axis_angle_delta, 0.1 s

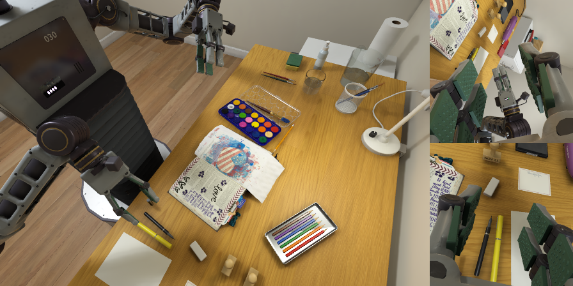R 544 -190 180, 71 -11 -69, -13 -99 3, 54. L 511 223 307, 45 -78 -43, 64 -4 77, 49. Camera 806 -238 690, -31 48 -82, 87 49 -5

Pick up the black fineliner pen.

right position: 0.0 0.0 -2.1
left position: 0.0 0.0 -2.2
